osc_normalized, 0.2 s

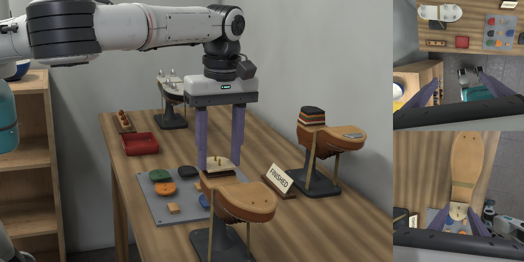R 450 -438 176, 1 0 -100, -98 19 -1, 56. L 336 161 430, 0 0 -100, 0 -100 0, 128. Camera 29 -1131 531, 44 83 -34, 88 -47 2

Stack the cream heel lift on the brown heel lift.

[0.000, 0.000, -0.007, 0.000, 0.000, 0.000, 0.26, 0.000, 0.000, 0.000, 0.000, 0.000, 0.000, -1.00]
